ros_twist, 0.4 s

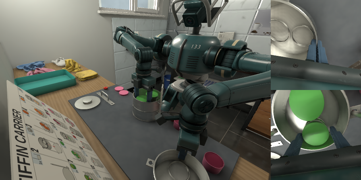R 440 3 110, -1 0 -100, 0 100 0, 71. L 525 273 64, 0 -1 -100, -90 -43 0, 3. Base. Camera 815 368 433, -59 -66 -47, -75 66 1

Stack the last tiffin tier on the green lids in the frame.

right_twist: {linear: {x: 0.000, y: -0.007, z: 0.162}, angular: {x: 0.00, y: 0.00, z: -0.22}}
right_gripper: {position: 0.075}
left_twist: {linear: {x: -0.011, y: -0.018, z: 0.216}, angular: {x: 0.00, y: 0.00, z: -0.18}}
left_gripper: {position: 0.000}
cmd_vel: {linear: {x: 0.000, y: 0.000}, angular: {z: 0.000}}
